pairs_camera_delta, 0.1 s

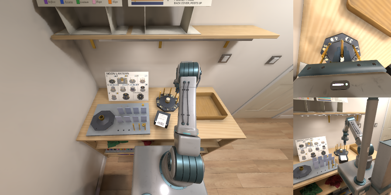R 298 -58 951, 0 66 75, 53 63 -56, 9. Base. Head -1 49. Camera 811, 0 -66 -75

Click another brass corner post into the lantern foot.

position x=-1 y=+4 z=+5 rotation rx=-0.1 ry=+0.0 rz=+0.1 grip=-9 | base forward=+0 left=+0 turn_left=+0.0 | head pan=+0.0 tilt=-0.1
